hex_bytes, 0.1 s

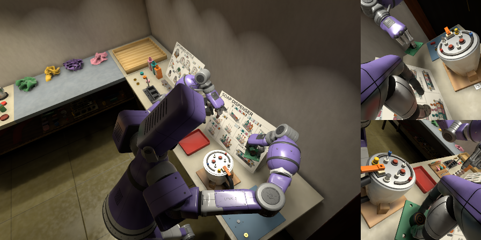R 256 937 604, -1 100 0, -81 -1 58, 12, tips 15 29 124, 15 66 125, 7 45 63, -10 43 56. L 93 890 831, 0 100 0, -63 0 78, 10, tips 15 -29 124, 16 -65 125, 7 -43 74, -10 -41 65. Base. Camera 1151, -8 74 67, 99 11 0

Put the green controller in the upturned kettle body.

7FD8957DD7FE7F66B7FFF800800800800800800800800800800800800800800800800800800E5E800800800800800800800800800800800800800800800
